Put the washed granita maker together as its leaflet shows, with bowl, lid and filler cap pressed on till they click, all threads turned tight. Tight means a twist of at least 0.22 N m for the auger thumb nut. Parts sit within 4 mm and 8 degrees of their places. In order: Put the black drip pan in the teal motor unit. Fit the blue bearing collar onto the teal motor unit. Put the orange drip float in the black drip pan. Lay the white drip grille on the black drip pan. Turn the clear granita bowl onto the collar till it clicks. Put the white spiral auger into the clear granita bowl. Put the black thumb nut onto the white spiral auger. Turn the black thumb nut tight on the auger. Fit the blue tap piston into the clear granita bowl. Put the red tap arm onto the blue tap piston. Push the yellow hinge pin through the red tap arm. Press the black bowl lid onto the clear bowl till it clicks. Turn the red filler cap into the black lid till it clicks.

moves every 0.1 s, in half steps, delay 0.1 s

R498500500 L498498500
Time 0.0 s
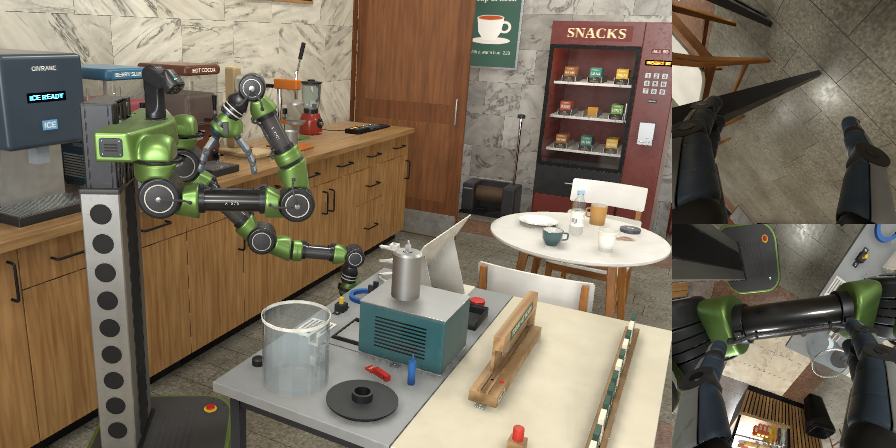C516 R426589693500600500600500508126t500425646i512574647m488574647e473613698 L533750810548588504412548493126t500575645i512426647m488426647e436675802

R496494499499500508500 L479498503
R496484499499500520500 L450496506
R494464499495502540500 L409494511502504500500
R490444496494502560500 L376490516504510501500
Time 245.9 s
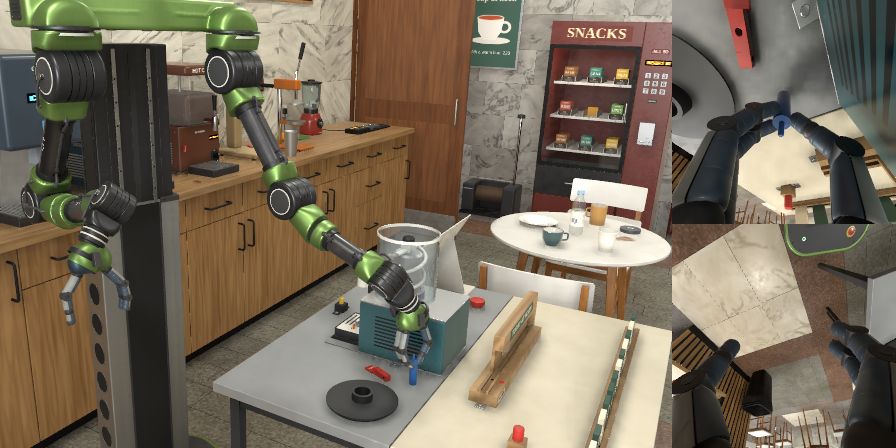C516 R375644570513598488573499568100t500441645i512558647m488558646e318604646 L554695617507599488587500549011t500515644i512488646m488486646e473602662

L485418508m500507498
L467414513500496500500t500491497i500508497
L440414533502492500500t500490496i500509496m500508497
L415412551502490502500t500489496m500509497
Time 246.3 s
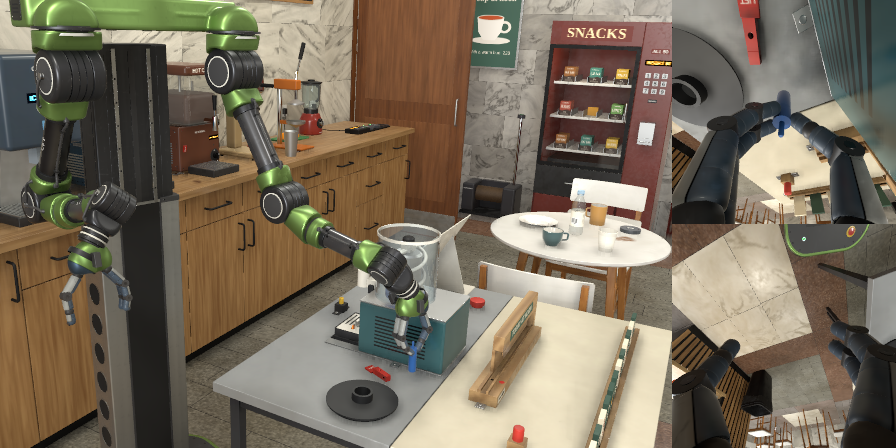C516 R375644570512598488573499568100t500441645i512558647m488558646e318604647 L553686618507599488587500550011t500515644i512488646m488486646e466606666

L393414570500488502500
L383414580500488502500
L382416588500486502500
L387416595500486502500
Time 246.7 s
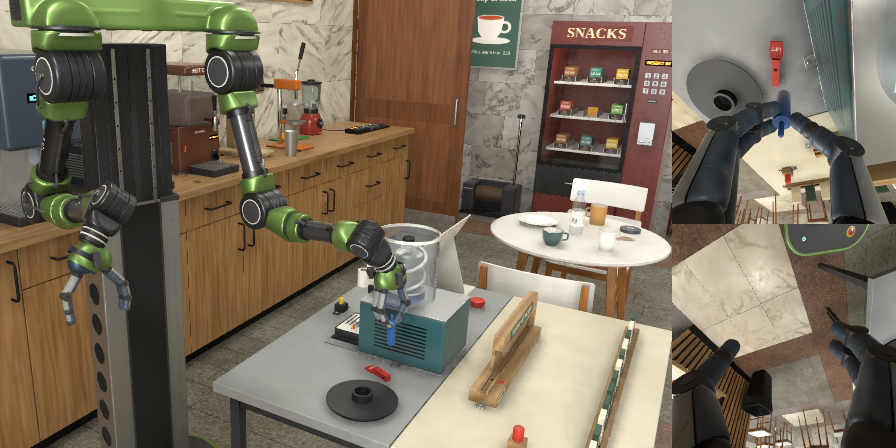C516 R375644570512598488573499568100t500441645i512558647m488558646e318604646 L537670628508599488583500556010t500514644i512488646m488486646e450614678

L400416603499486504500
L414416614499488504500
L437416627499488504500
L459416637499488504500
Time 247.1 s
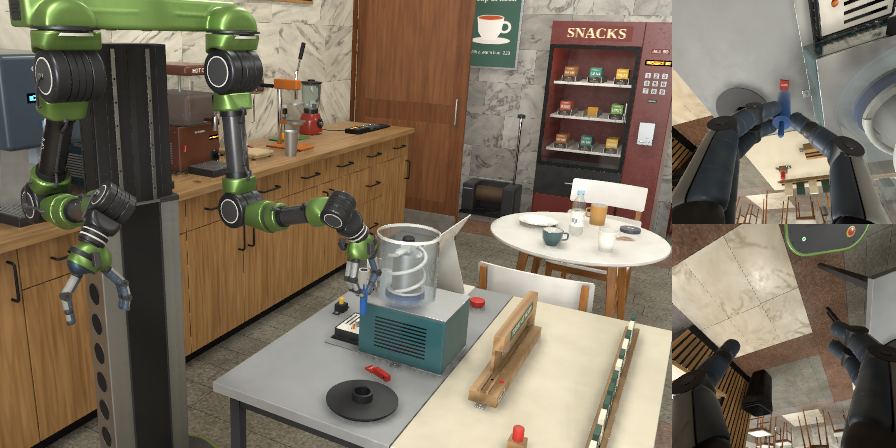C516 R374644570513598488573499568100t500441645i512558647m488558646e318604646 L522658642508599488579501561010t500514644i512488646m488486646e434617690

L487422644499488504500
L509432645501488504500
L527452634502490502500
L539470618502492500500
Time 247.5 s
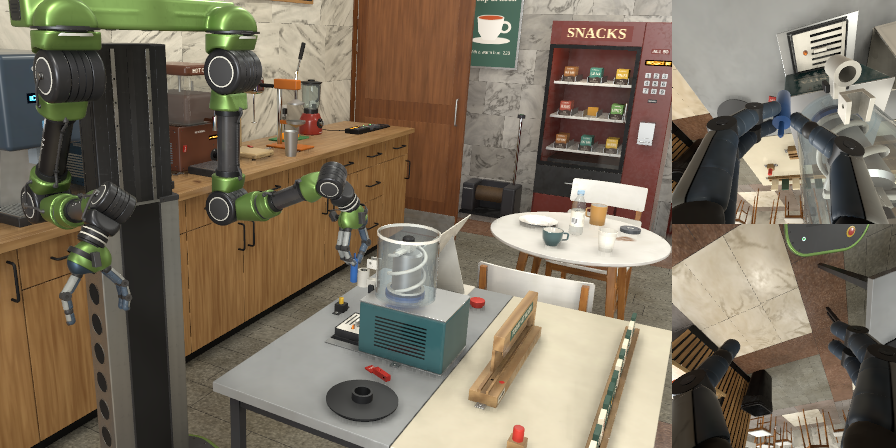C516 R374643570513598488573499568100t500441645i512558647m488558646e318604646 L516643667507599487574504567010t500514644i512488646m488486646e425617695

L542486588502494498500
L538496563
L524500536
L513500518500498498500
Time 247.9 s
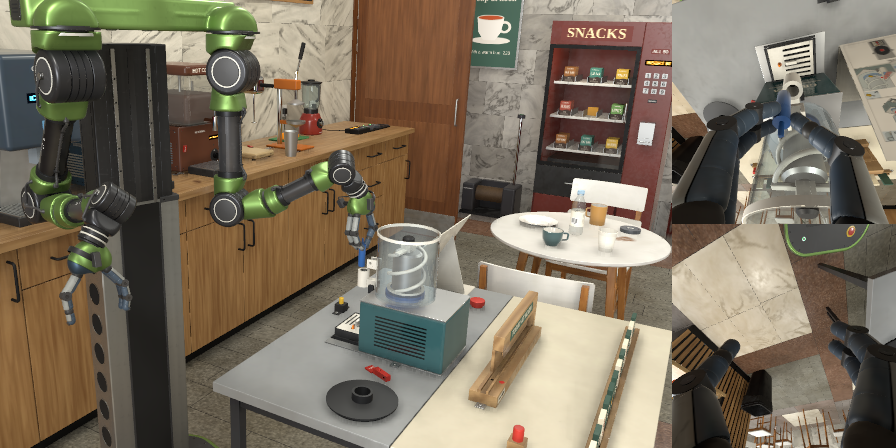C516 R375643570513598488573499568100t500441645i512558647m488558646e318604646 L523639684507599488572503570010t500514644i512488646m488486646e428617693

L503500507
hold
hold
hold
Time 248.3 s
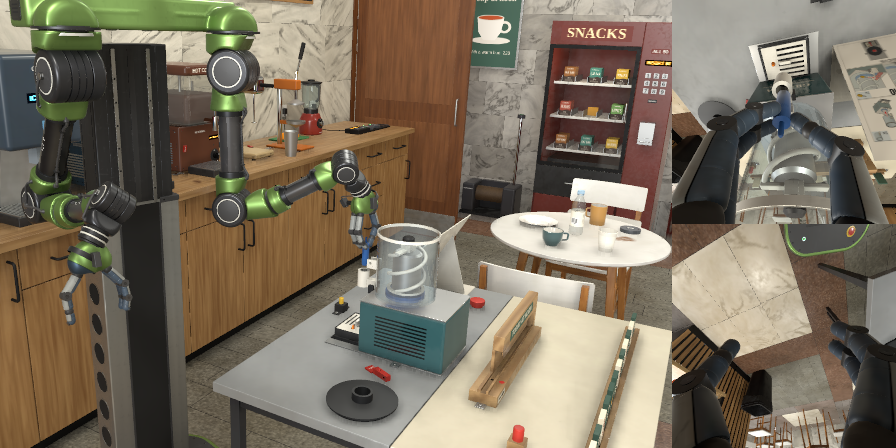C516 R375643570513598488573499568100t500441645i512558647m488558646e318604646 L525639686508599488571503570010t500514644i512488646m488486646e429617693

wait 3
L498500500
L496504499
L494510499
L494512499
L496512499
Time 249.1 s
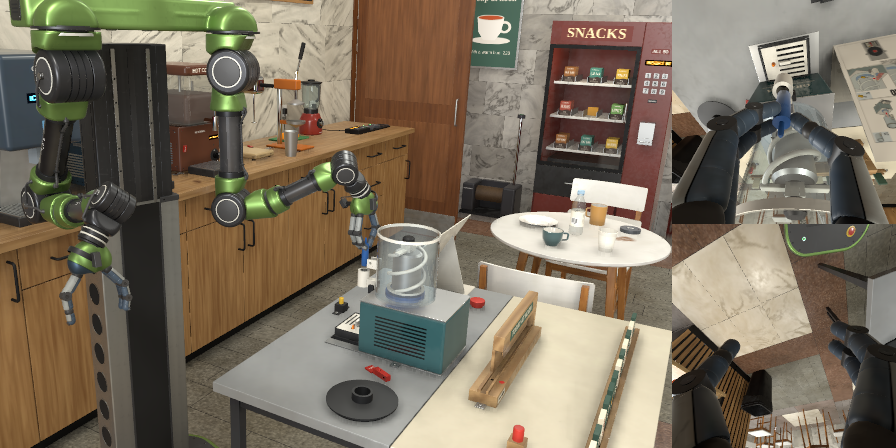C516 R375643570513598488573499568100t500441645i512558647m488558646e318604646 L524640686508599488571503570010t500514644i512488646m488486646e429617693

L496512499
L498512500
L498514500t500490497i500509497m500510496
L498512500
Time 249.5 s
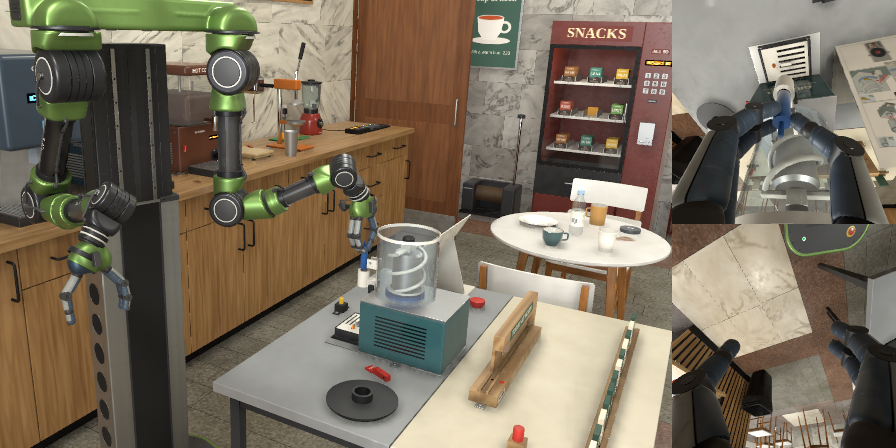C516 R375643570513598488573499568100t500441645i512558647m488558646e318604646 L524642685508599488571503570010t500514644i512488646m488486646e427617693

L498512500
L498512502
L498514502
L498514502
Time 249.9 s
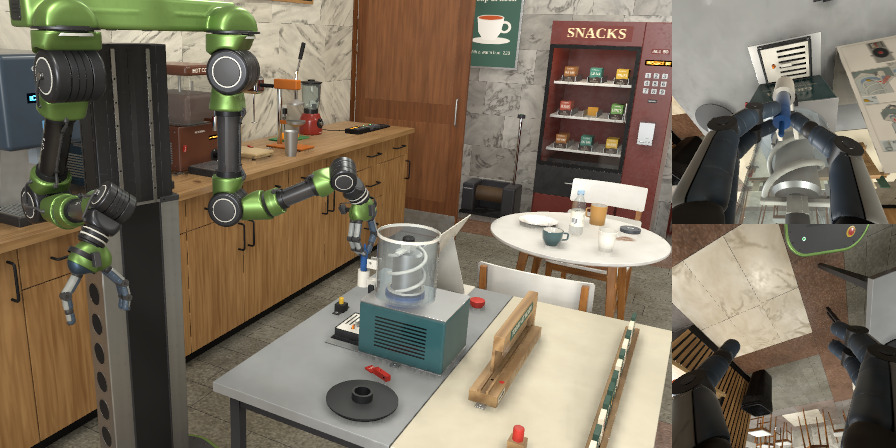C516 R375643570513598488573499568100t500441645i512558647m488558646e318604646 L524645685508599488571503570010t500514645i512488646m488486646e426617693

L500514500
L500512500
L500512500
L498512500
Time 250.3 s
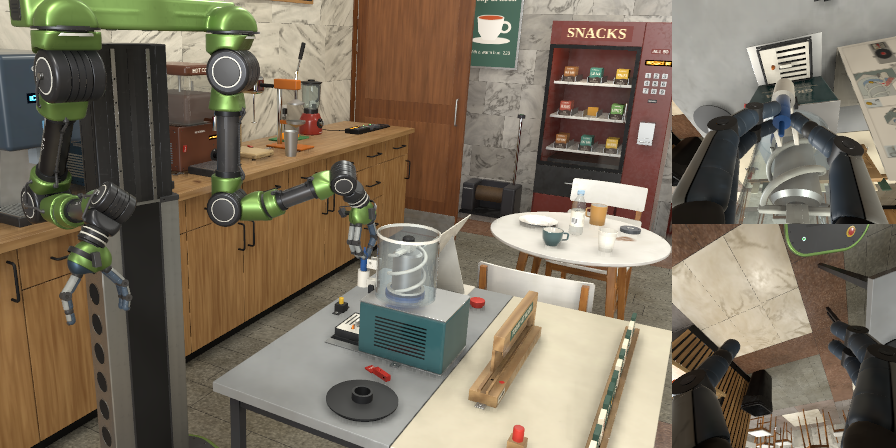C516 R374643570513598488573499568100t500441645i512558647m488558646e318604646 L524647685508599488571503570010t500514645i512488646m488486646e426617693

L498514500
L498514502
L498514502
L500512502
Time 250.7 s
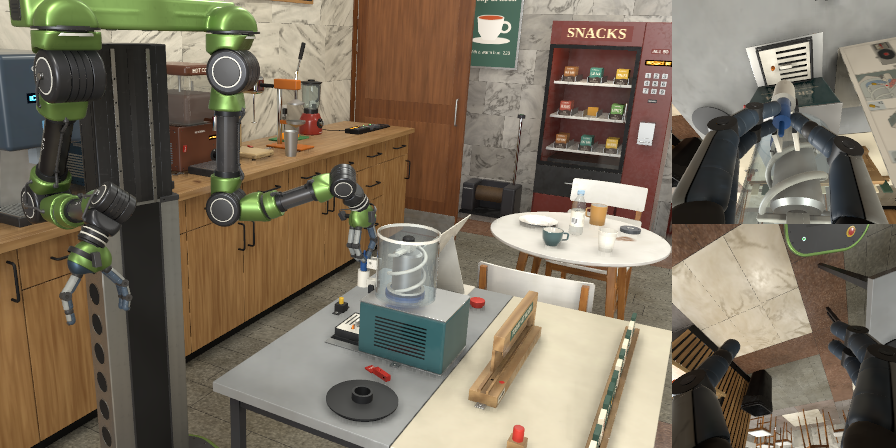C516 R375643570513598488573499568100t500441645i512558647m488558646e318604646 L524649685508599488571503570010t500514645i512488646m488486646e425617693

L500512500
L500512500
L498514500
L498514500
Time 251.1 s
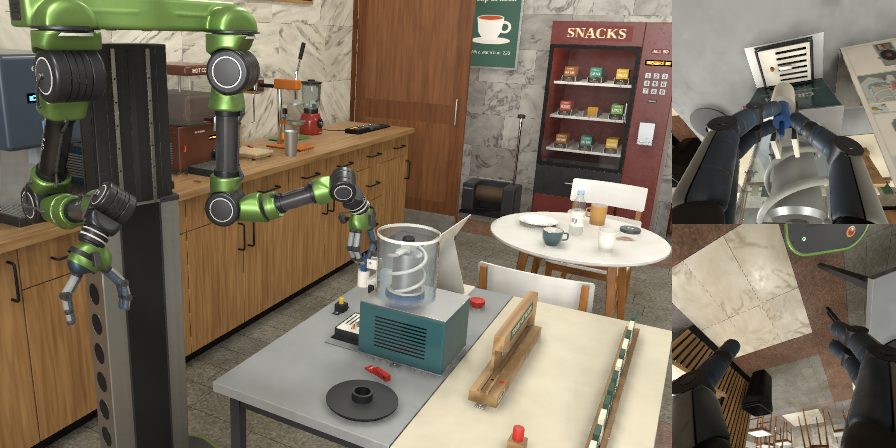C516 R374643570513598488573499568100t500441645i512558647m488558646e318604646 L524652686508599488571503570010t500514645i512488646m488486646e424617693

L498514500
L498510500
hold
hold
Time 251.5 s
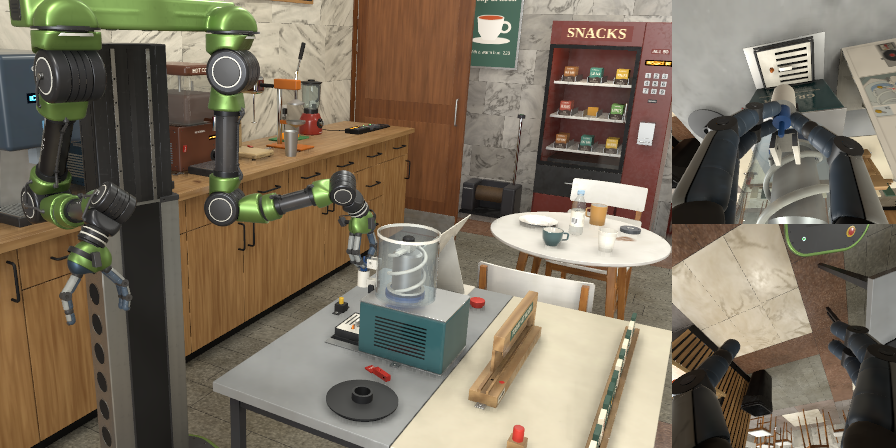C516 R374643570513598488573499568100t500441645i512558647m488558646e318604646 L524654685508599488571503570010t500514645i512488646m488486646e424617693

L500500500
hold
hold
hold
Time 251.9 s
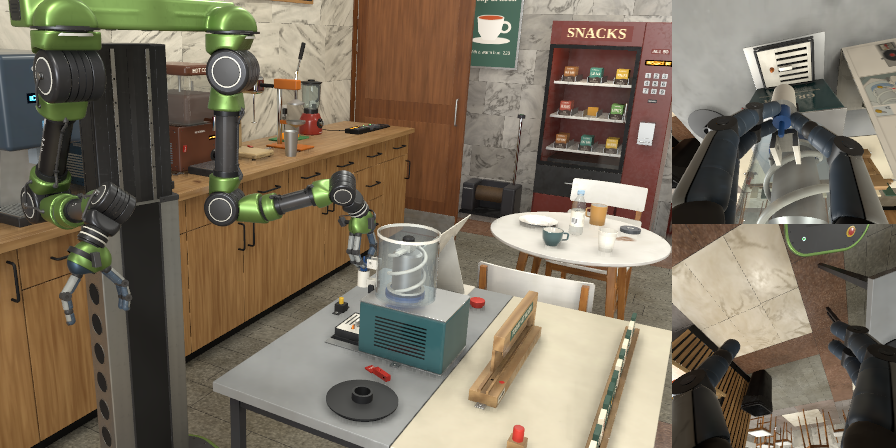C516 R374644570513598488573499568100t500441645i512558647m488558646e318604646 L524654685508599488571503570010t500514645i512488646m488486646e424617693

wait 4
Li500508497m500509497
Lt500495498i500504498m500504498
Lt500501500i500499500m500499500
Lt500502500i500498500m500498500
Lt500503500i500497500m500498500
Lt500503500i500497500m500497500
Lm500498500
Li500497500
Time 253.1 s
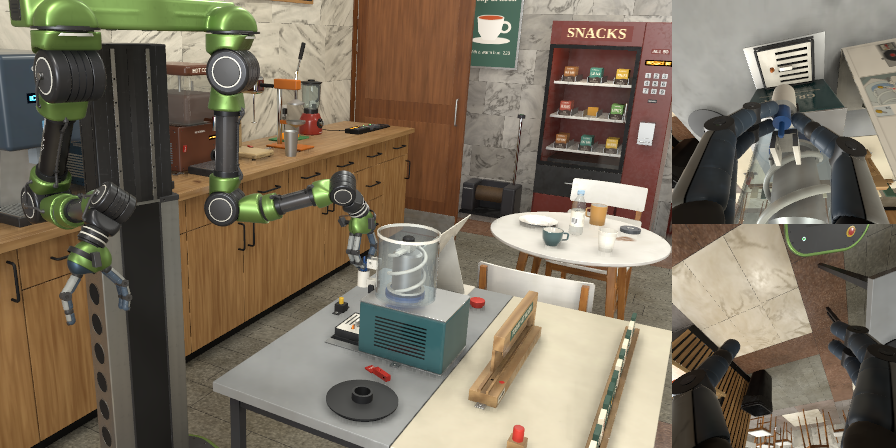C516 R374643570513598488573499568100t500441645i512558647m488558646e318604646 L524654685508599488571503570016t500517645i512485646m488483646e424617693

hold
L497482504t500501500i500498500
L495458507
L490440500500502498500
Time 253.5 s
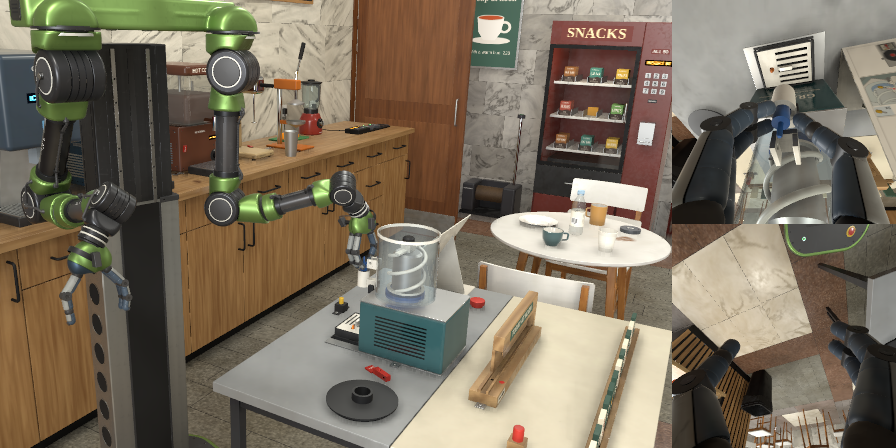C516 R374643570513598488573499568100t500441645i512558647m488558646e318604646 L524654685508599488571503570019t500519645i512482647m488482646e424617693

L484434487503502496500
L474444461505504495500
L466460434507504493500
L462490409507506495500
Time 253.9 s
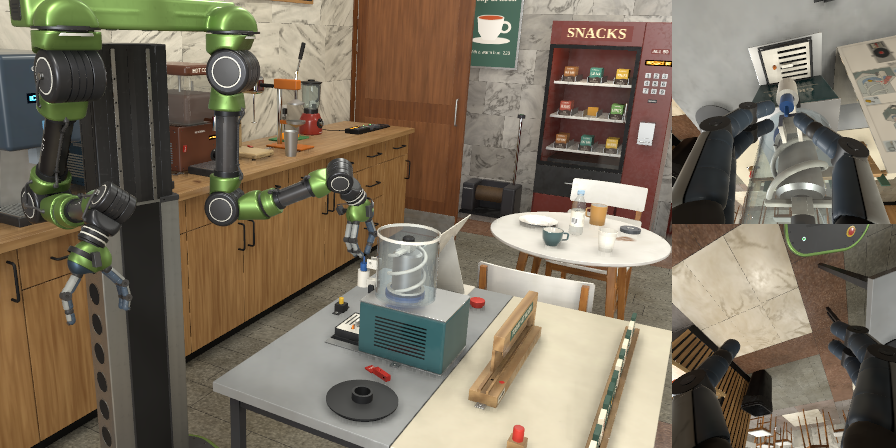C516 R375643570512598487573499568100t500441645i512558647m488558646e318604646 L522644684510599489572501570020t500519645i512482647m488482646e424617694

L461524390505508497500t500501500i500498500m500498500
L469558381504508501500t500508500i500492500m500492500
L482584377504508503500
L497600380504508503500
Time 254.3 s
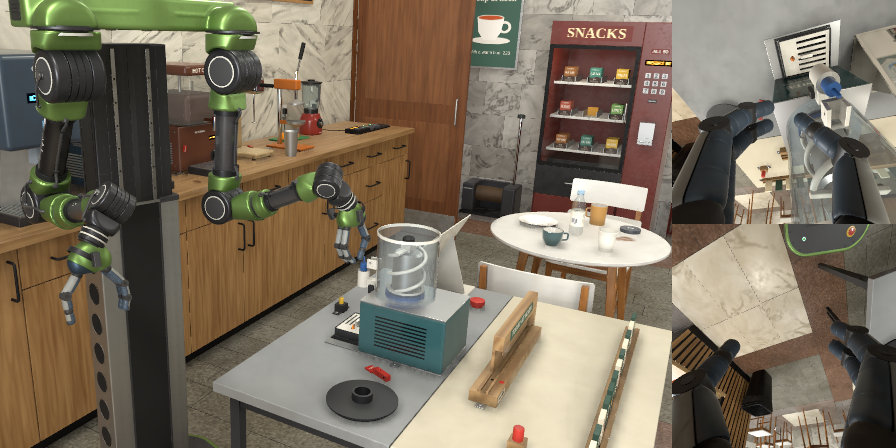C516 R374643570513598488573499568100t500441645i512558647m488558646e318604646 L516645667512599493574496567024t500521645i512480647m488480646e423616697

L513608385503510505500
L526614391505510505500
L537616397505510507500
L548618407505508507500
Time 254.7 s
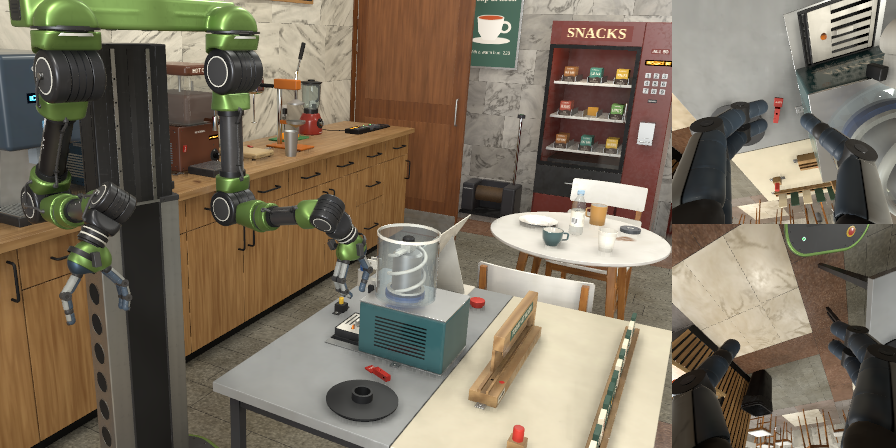C516 R374643570513598487573499568100t500441645i512558647m488558646e318604646 L517663648509599495578496563036t500527645i512474647m488474646e431617693

L556618416505508509500
L560610431505506509500
L559600449505504509500
L552580468503504507500
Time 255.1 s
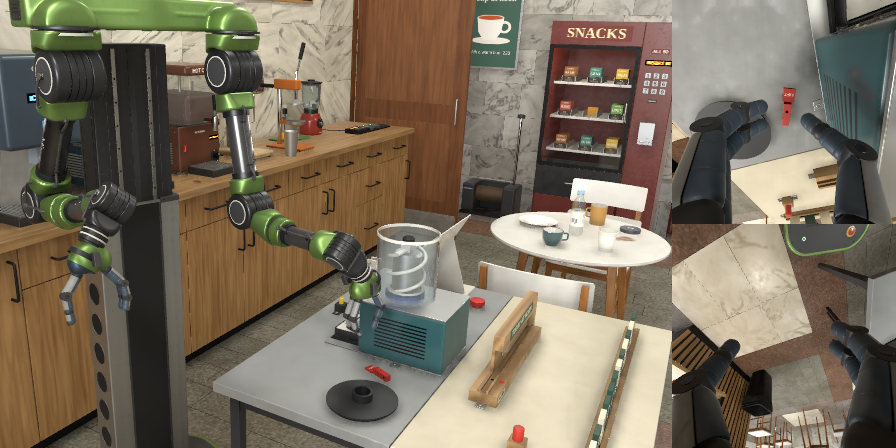C516 R375644570513598488573499568100t500441645i512558647m488558646e318604646 L525683633504600499581497559036t500527645i512474647m488474646e445615680

L542560481501502506500
L526538490
hold
hold
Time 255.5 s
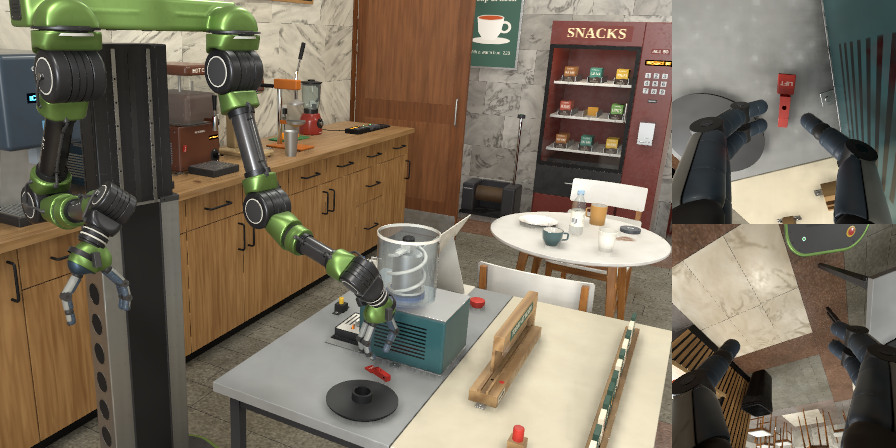C516 R375644570512598488573499568100t500441645i512558647m488558646e318604646 L533694628500600501582499558036t500527645i512474647m488474646e456611671

hold
hold
hold
hold
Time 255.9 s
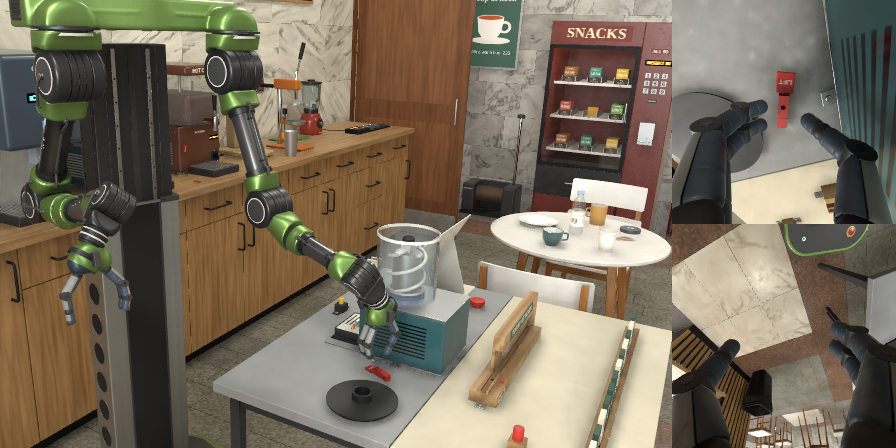C516 R374644570513598488573499568100t500441645i512558647m488558646e318604646 L533695628500600501582500558036t500527645i512474647m488474646e457611670

L500514498498500500500t500496500i500504500m500503500
L502530498t500496499i500504499
L502544498t500498500i500503500
L500546500t500495499i500505499m500504499
L500544500t500487496i500510497m500510497
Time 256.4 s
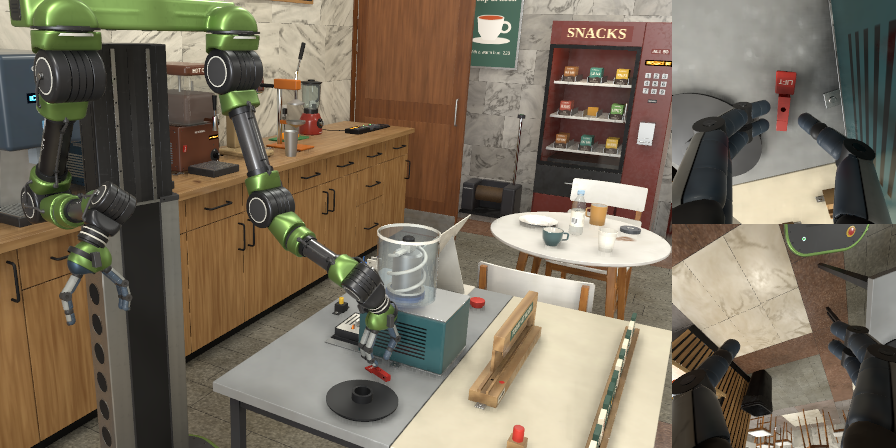C516 R375644570513598488573499568100t500441645i512558647m488558646e318604646 L533699627500600500582500558030t500524645i512477646m488477646e459610669

L500536500t500498500i500502500m500502500
L498524500500498500500t500503501i500497501m500498501
L498510502t500507503
hold
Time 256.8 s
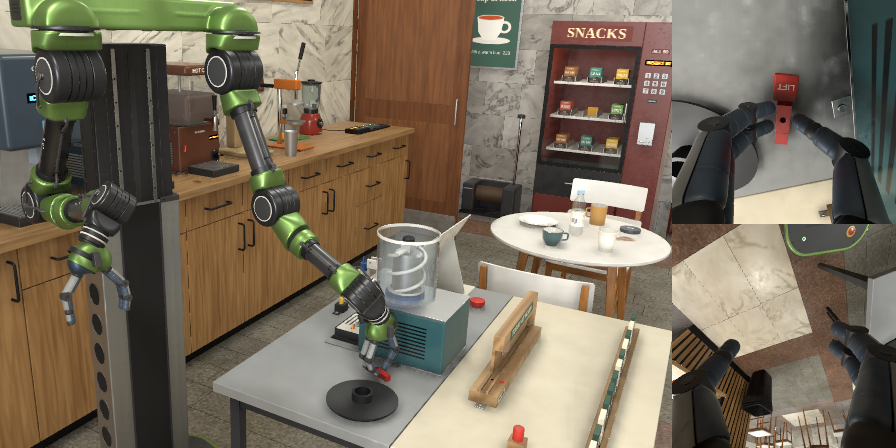C516 R375644570513598488573499568100t500441645i512558647m488558646e318604646 L534706627500600500581500558021t500519644i512481646m488481646e462608666

Lt500497501i500504501m500503501
Lt500495500
Lt500495500i500505500m500505500
Lt500495500i500506500m500506500
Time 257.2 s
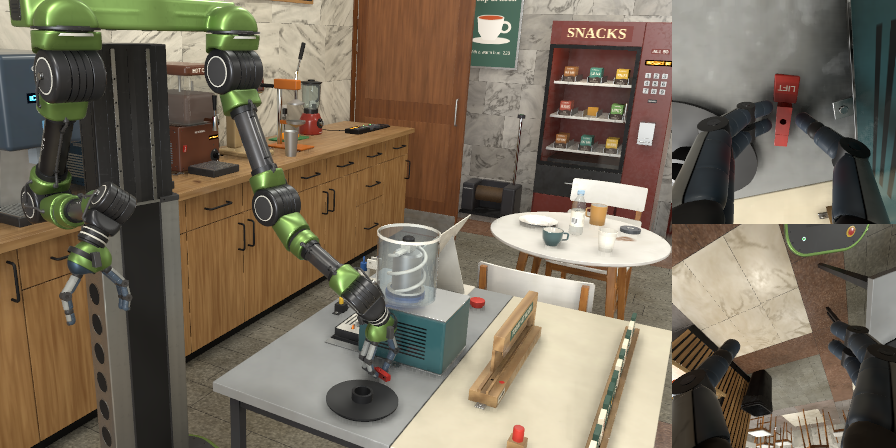C516 R375644570513598488573499568100t500441645i512558647m488558646e318604646 L533706627500600500581500559023t500520646i512481647m488480647e462608666

Lt500495500i500506500m500506500
Lt500495500i500506500m500505500
Lt500499500i500506500
Lt500492496i500507497m500506497
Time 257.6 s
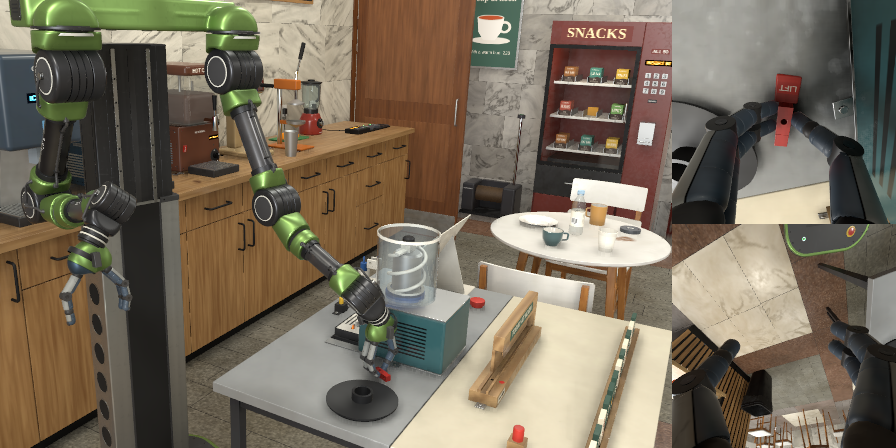C516 R375644570513598488573499568100t500441645i512558647m488558646e318604646 L533706627500600500581500559013t500516646i512486648m488485647e462608666

Lt500484492i500512494m500512494
Lt500477489i500516492m500517493
Lt500479490m500516493
Lt500481491
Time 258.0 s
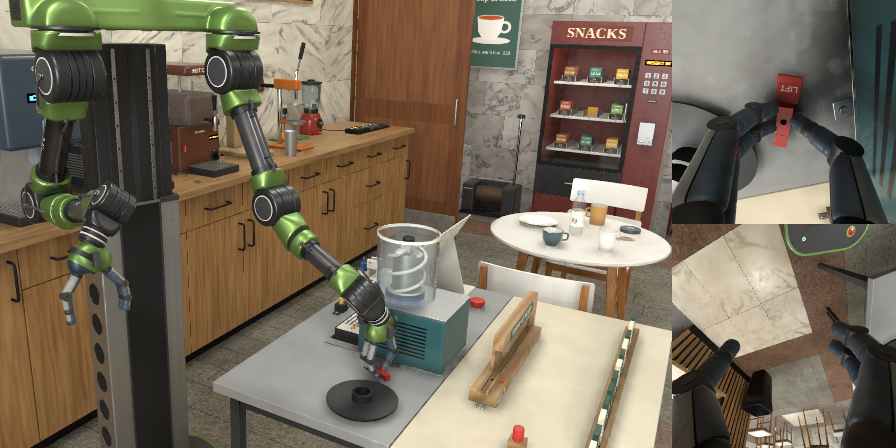C516 R375644570513598488573499568100t500441645i512558647m488558646e318604646 L533706627500600500581500559011t500514645i512487647m488486646e462608666

Lm500517493
Li500517492
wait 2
L498472502
L498442502
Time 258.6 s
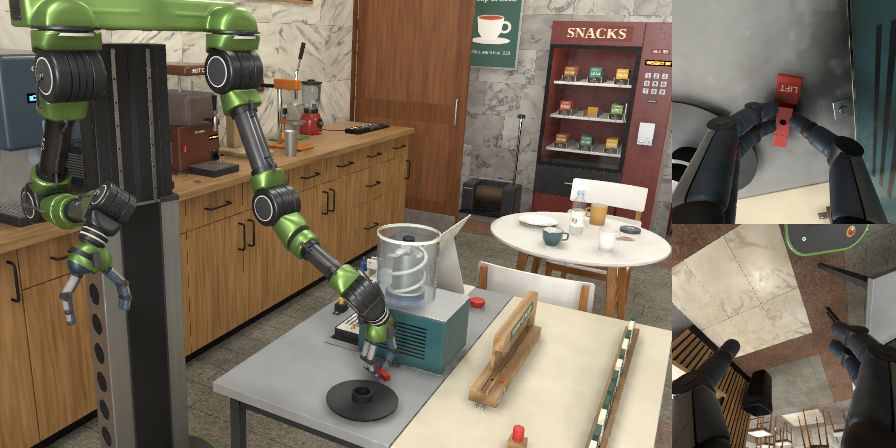C516 R375644570513598488573499568100t500441645i512558647m488558646e318604646 L533706627500600500581500559010t500514644i512487647m488486647e462608666

L491414507500496498500
L480398513500492498500
L463388528501486496500
L448382544503482496500
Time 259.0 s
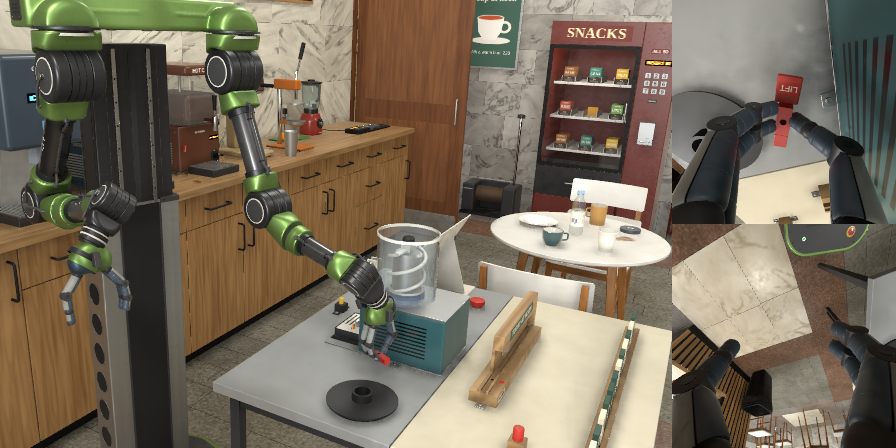C516 R375644570512598488573499568100t500441645i512558647m488558646e318604646 L532695628501600500580499560010t500514644i512487647m488486647e456611671

L439382565502480498500
L438384579502478500500
L444388594500478502500
L451394603500476502500
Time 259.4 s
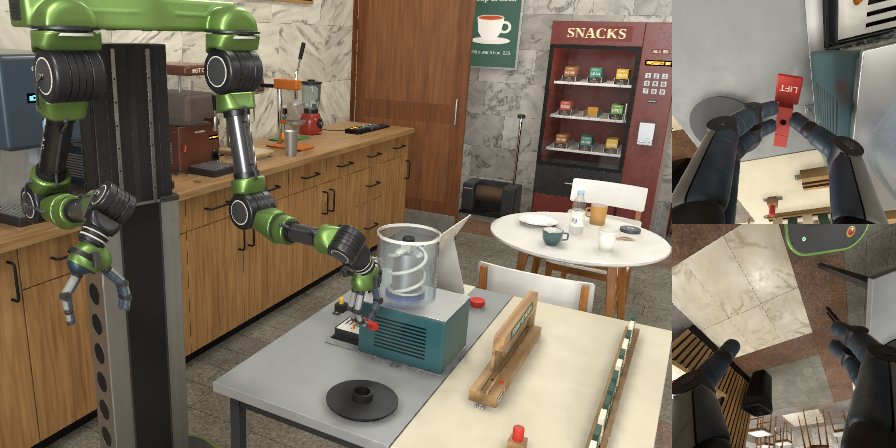C516 R374644570513598488573499568100t500441645i512558647m488558646e318604646 L523673639503600501572497569010t500514644i512487647m488486647e444615681

L459400613500476502500
L468404618500476502500
L480408620499476504500
L488414620499478504500
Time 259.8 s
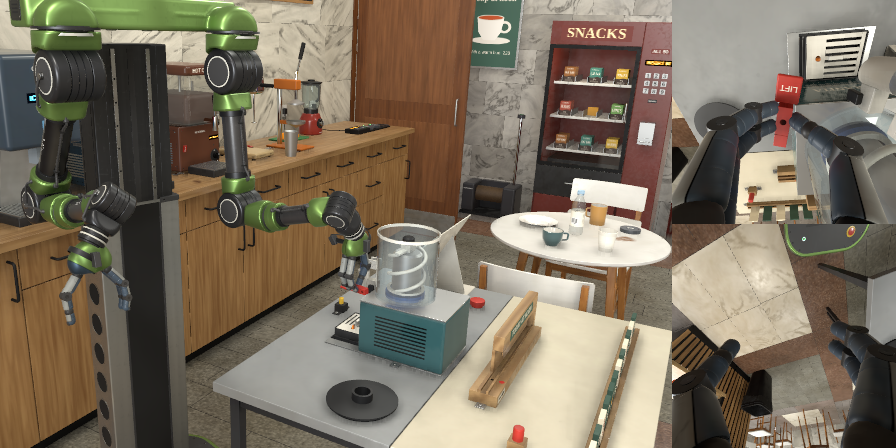C516 R375644570513598488573499568100t500441645i512558647m488558646e318604646 L517657657502600500562499578010t500514644i512487647m488486647e435617690

L498424609499480504500
L505436594500484502500
L510452573502486500500
L512466553502490500500
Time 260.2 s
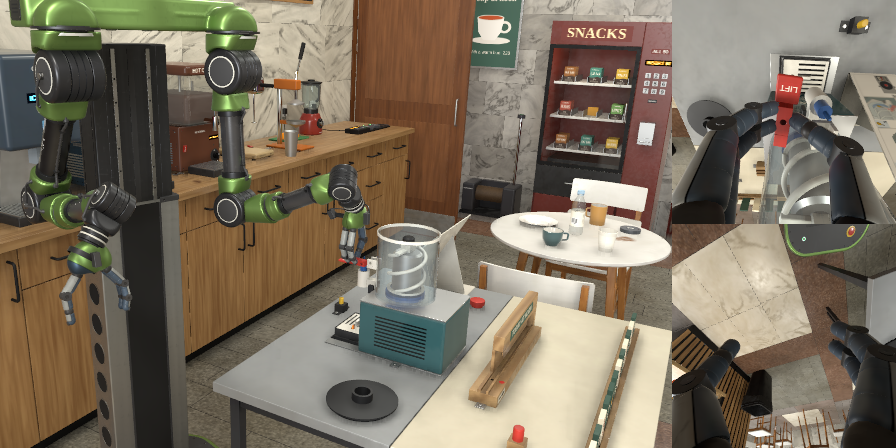C516 R374643570513598488573499568100t500441645i512558647m488558646e318604646 L516644675500600499553501585010t500514644i512487647m488486647e432617692

L509480532
hold
hold
hold
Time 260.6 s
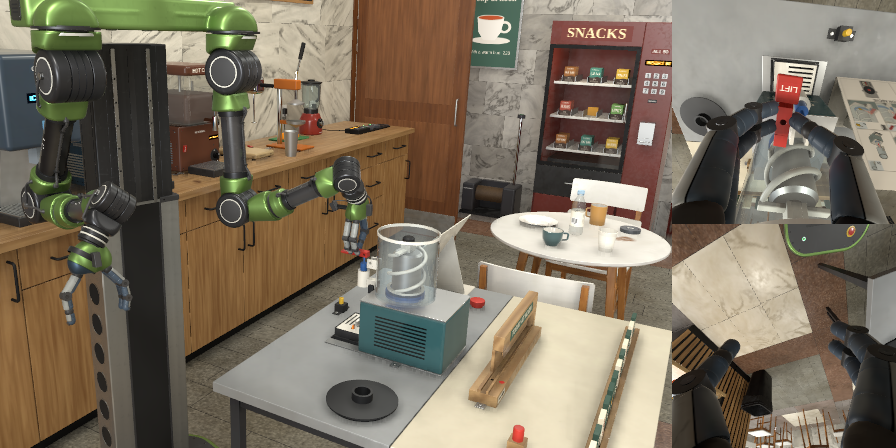C516 R375643570513598488573499568100t500441645i512558647m488558646e318604646 L518641680500600500551500586010t500514644i512487647m488486647e433617692

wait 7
L498500500
Lt500482492i500518492m500518492
hold
hold
L514500516493496503500
L526502529489492506500
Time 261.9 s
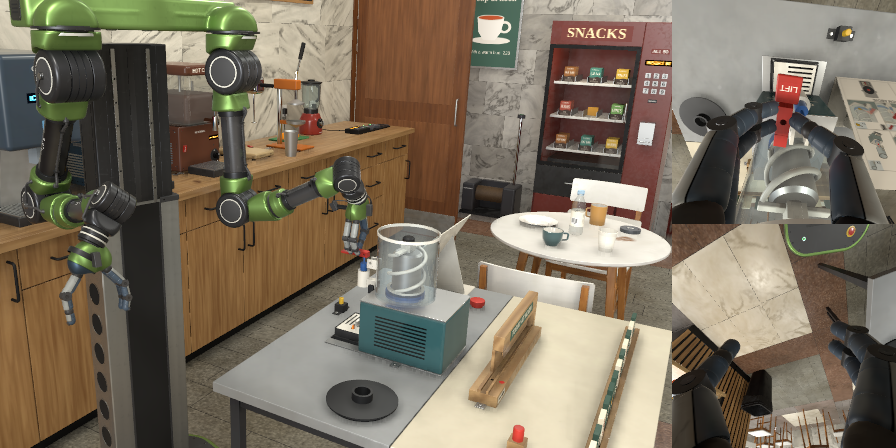C516 R375644570513598488573499568100t500441645i512558647m488558646e318604646 L518641680500600500551500586010t500514644i512487647m488486646e433617692

L531506533489490506500
L526512529491492505500
L515510517
hold
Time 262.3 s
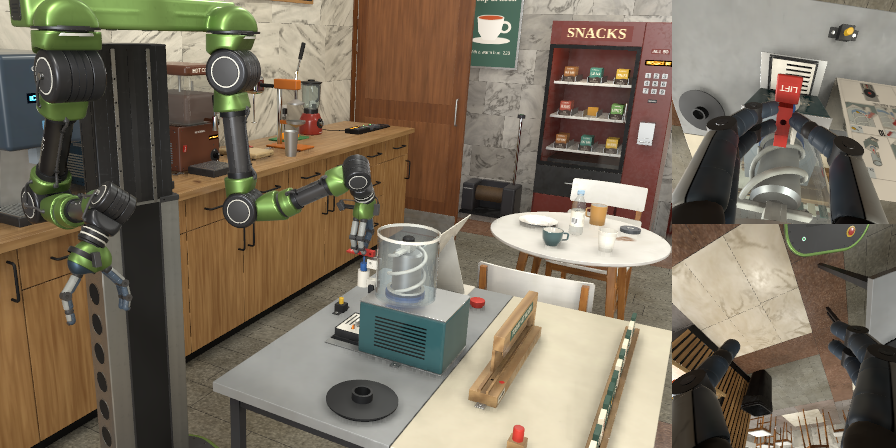C516 R375643570513598488573499568100t500441645i512558647m488558646e318604646 L523643684497600494546507588010t500514644i512487647m488486646e437617691

hold
L498498502500500500500
hold
hold
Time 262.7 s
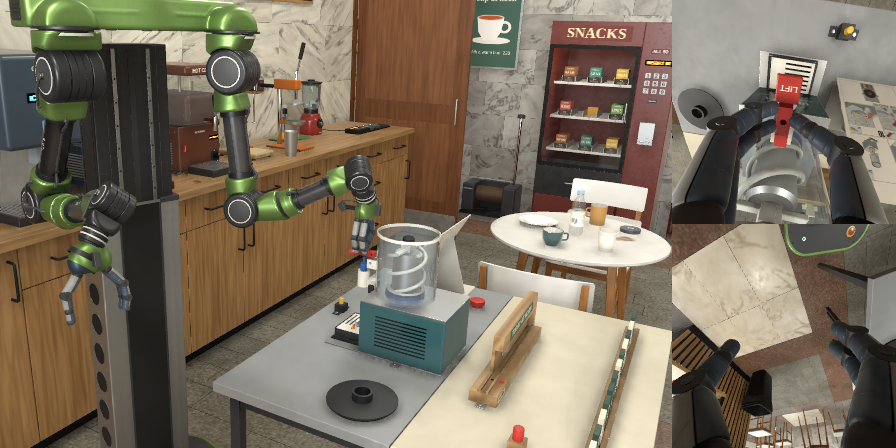C516 R374644570513598488573499568100t500441645i512558647m488558646e318604646 L523643685497600493546508589010t500514644i512487647m488486646e438617691

L498502500
L498506500
L498512500
L498514500
L498514500
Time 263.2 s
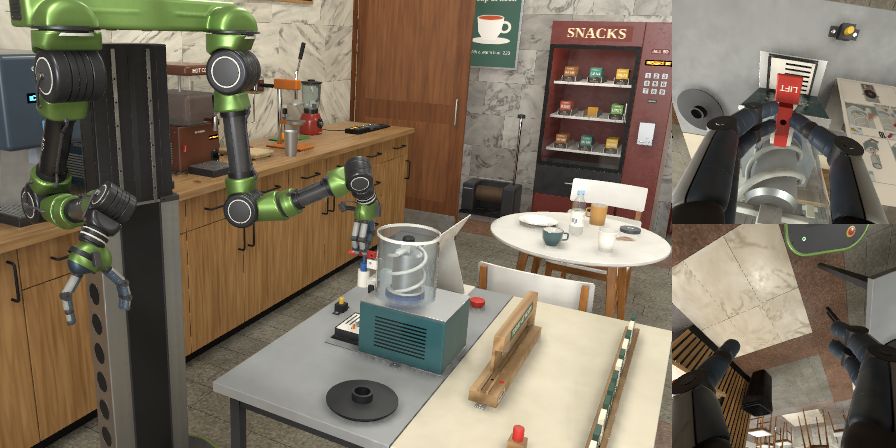C516 R375643570512598488573499568100t500441645i512558647m488558646e318604646 L523644685496600493546508589010t500514644i512487647m488486646e438617691

L498514502
L500514502
L500514502
L500512500
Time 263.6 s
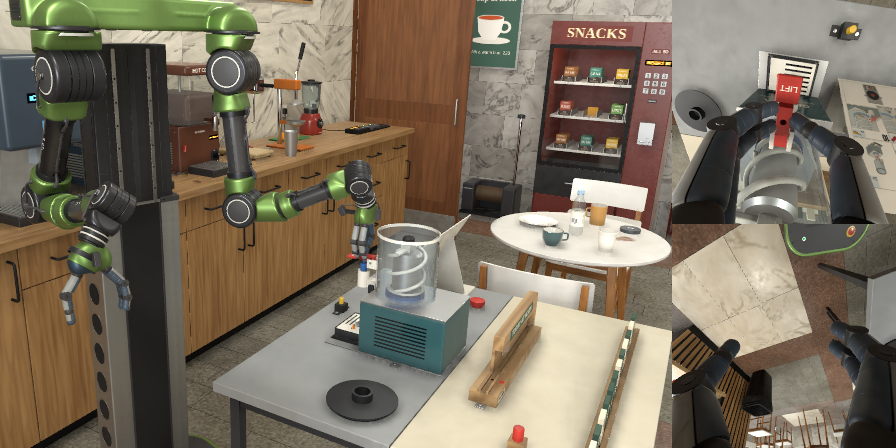C516 R375643570513598488573499568100t500441645i512558647m488558646e318604646 L523647685496600493546508589010t500514644i512487647m488486646e437617691

L498514500
L498510500
Lt500483493i500518491
hold
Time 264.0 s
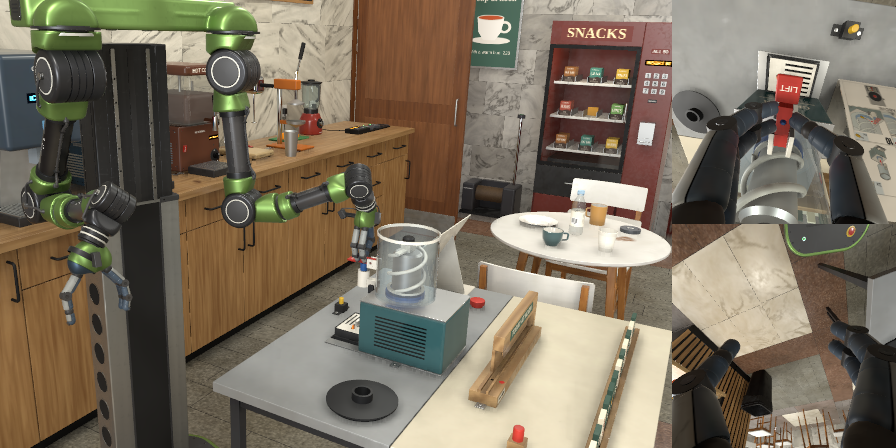C516 R375643570513598488573499568100t500441645i512558647m488558646e318604646 L523649685496600493546508589010t500514644i512487647m488486646e436617691

L500502502
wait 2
Lt500487495i500514494m500513495
Lt500495498i500505498m500505498
Lt500501500i500499500m500499500
Lt500502500i500498500m500498500
Lt500503500i500497500m500497500
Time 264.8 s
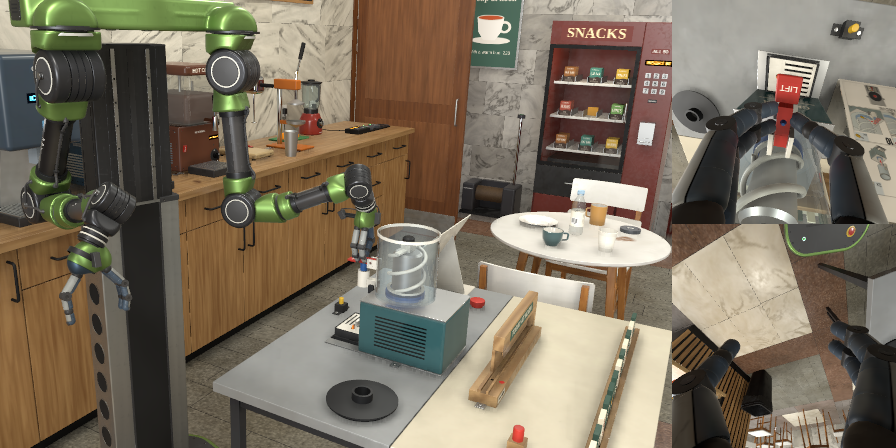C516 R374644570513598488573499568100t500441645i512558647m488558646e318604646 L523649685497600493546508589012t500515645i512486647m488485647e436617691

Lt500503500i500497500m500497500
L498500500
Lt500501500
L498494500
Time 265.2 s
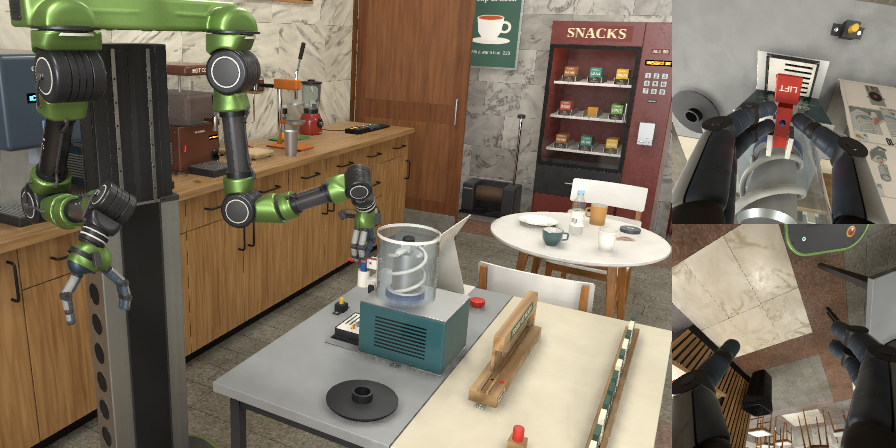C516 R375643570512598488573499568100t500441645i512558647m488558646e318604646 L523650685496600493546508589018t500518645i512483647m488483646e436617691

L500472502i500499500
L501452508t500501500
L502446527498494500500i500499500
L500458551500486500500
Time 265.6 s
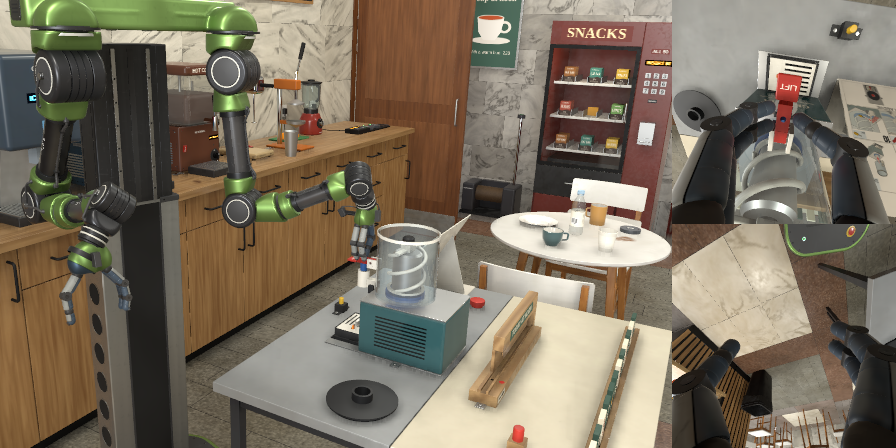C516 R375643570513598488573499568100t500441645i512558647m488558646e318604646 L523647685496600493546508589019t500518645i512482647m488482647e437617691

L497484579500480498500
L492514600502476498500t500505501i500495500m500495500
L481554606504472499500
L469590604506470499500m500496500
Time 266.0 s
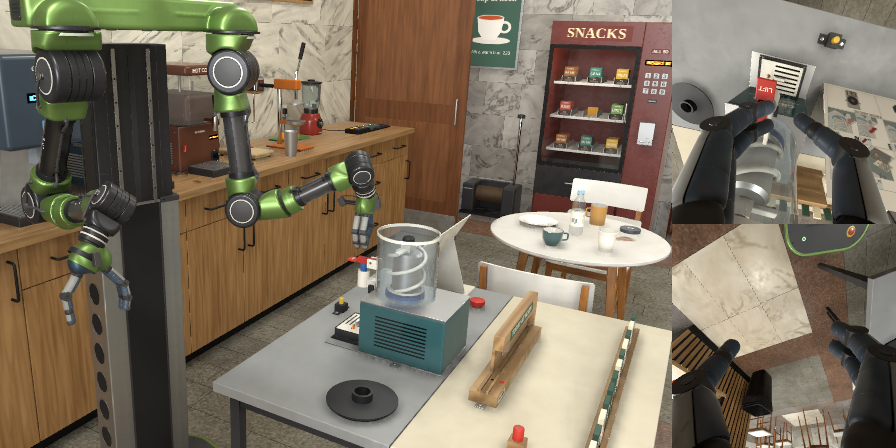C516 R375644570513598488573499568100t500441645i512558647m488558646e318604646 L523642694498600493539508592021t500519645i512481647m488482647e438617692

L460618593508470499500
L455632586508470499500
L453638577508470499500
L453640573506470499500
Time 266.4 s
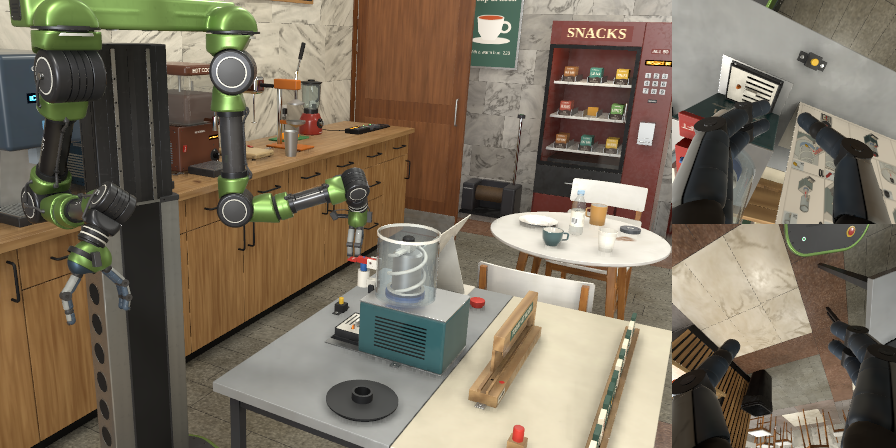C516 R374643570513598488573499568100t500441645i512558647m488558646e318604646 L518659712499600495521505598030t500524646i512477647m488477647e430617692

L457630566506474499500
L464612559506478499500
L472588546504484499500
L478564533504488499500
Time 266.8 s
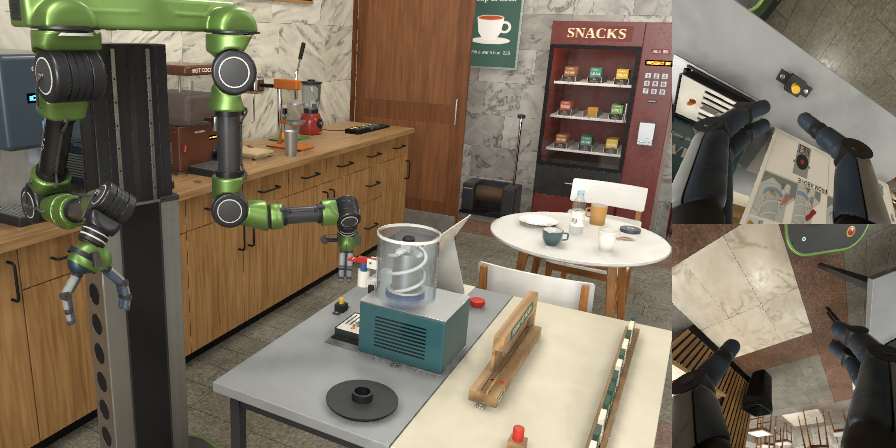C516 R374643570513598488573499568100t500441645i512558647m488558646e318604646 L512678723499600498507502600030t500524646i512477647m488477647e426617691

L487536520
hold
hold
hold
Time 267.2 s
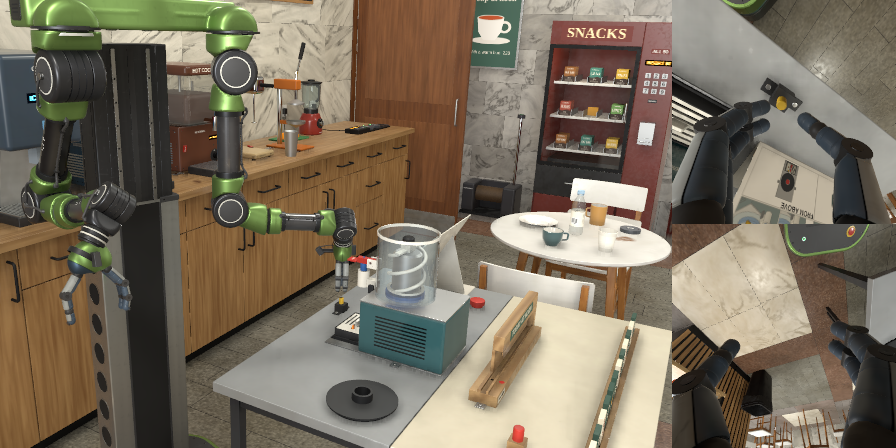C516 R375643570513598487573499568100t500441645i512558647m488558646e318604646 L509689728500600500500500600030t500524646i512477647m488477647e426617691

L500500500
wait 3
L500514500t500496500i500505500m500504500
L502530500t500495499i500503499m500503499
L502544500t500496500i500504500m500503500
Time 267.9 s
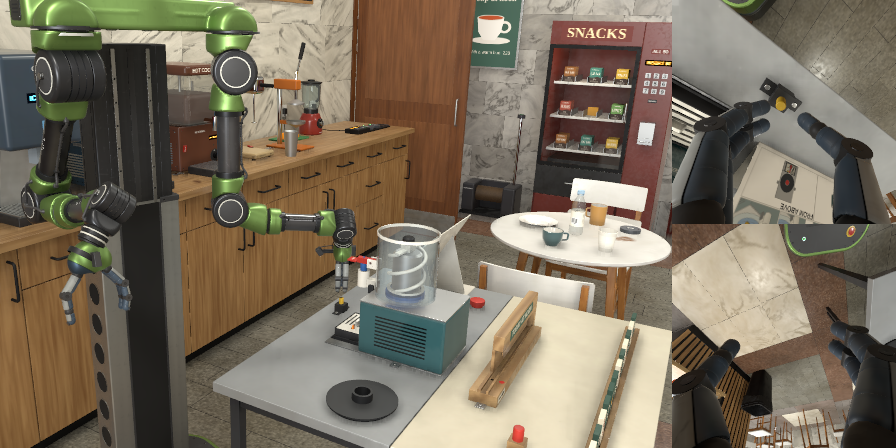C516 R374643570513598487573499568100t500441645i512558647m488558646e318604646 L509689729500600500500500600029t500524646i512477647m488478647e427617691

L502548500t500495498i500504499m500503499
L502546500t500491497i500508498m500507498
L500538500t500501500i500501500m500501500
L498524500t500503501
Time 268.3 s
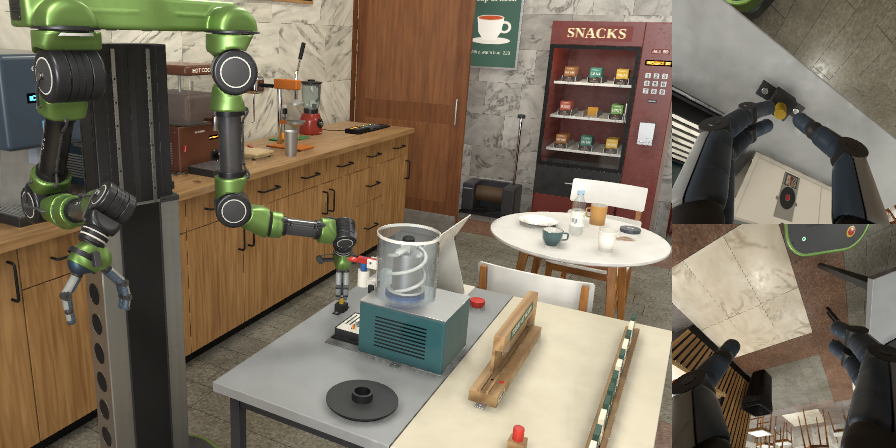C516 R375643570513598488573499568100t500441645i512558647m488558646e318604646 L509697729500600500500500600017t500517644i512483646m488482646e429617692

L498512500
hold
Lt500497500i500504500m500503500
Lt500496500
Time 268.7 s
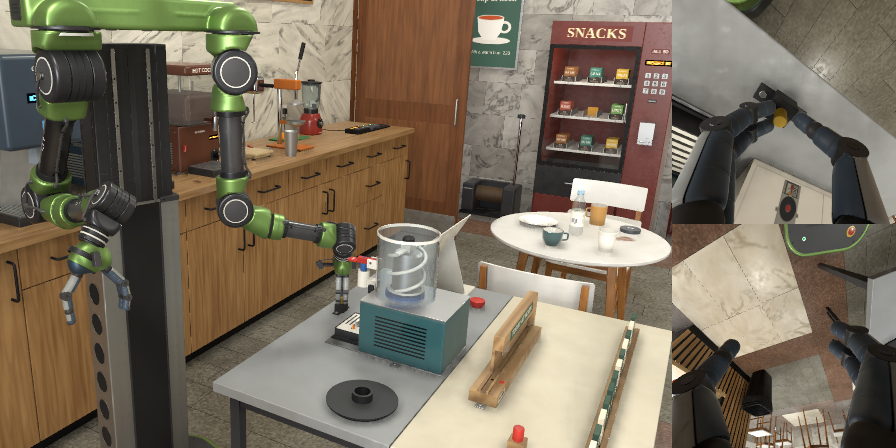C516 R375643570513598487573499568100t500441645i512558647m488558646e318604646 L509700729500600500500500600020t500519645i512482646m488482646e430617692

Li500505500m500504500
Lt500496500i500505500m500504500
Lt500496500i500504500m500504500
Lt500496500i500505500m500504500
